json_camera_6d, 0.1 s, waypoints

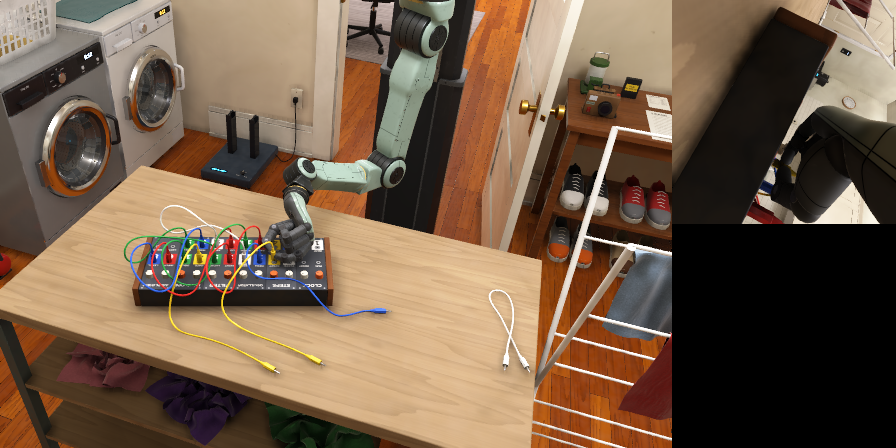R -151 73 1399, -66 59 -47, 75 44 -50, 0, tips 23 44 129, 25 67 131, 8 54 75, -14 52 67. Base. Camera 993, 6 -79 -60
{"arm": {"position": [-0.151, 0.073, 1.399], "rotation": [0.092, 0.678, 0.730, 0.749, 0.436, -0.499], "gripper": 0.000, "thumb": [0.023, 0.044, 0.129], "index": [0.025, 0.067, 0.131], "middle": [0.008, 0.054, 0.075], "ring": [-0.014, 0.052, 0.067]}, "base": [0.000, 0.000, 0.000]}

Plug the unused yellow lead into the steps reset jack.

{"arm": {"position": [-0.149, 0.076, 1.401], "rotation": [0.091, 0.678, 0.730, 0.749, 0.436, -0.498], "gripper": 0.000, "thumb": [0.026, 0.066, 0.116], "index": [0.030, 0.044, 0.114], "middle": [0.008, 0.054, 0.075], "ring": [-0.014, 0.052, 0.067]}, "base": [0.000, 0.000, 0.000]}
